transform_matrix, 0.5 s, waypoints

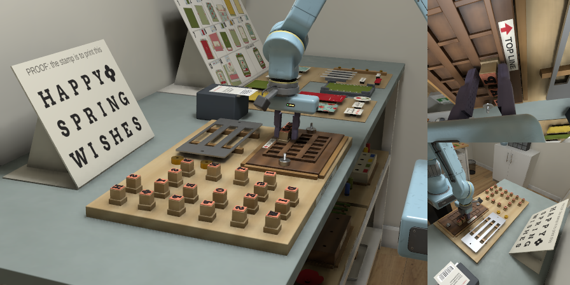R 473 -63 879, 1 -1 -100, 100 -1 1, 27. Camera 135 1246 1287, 34 -89 -31, -93 -36 2
matrix: 0.006 1.000 0.009 0.473 1.000 -0.006 -0.008 -0.063 -0.008 0.009 -1.000 0.879; gripper: 0.027

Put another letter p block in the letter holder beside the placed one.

matrix: 0.006 1.000 0.010 0.477 1.000 -0.006 -0.008 -0.034 -0.008 0.010 -1.000 0.901
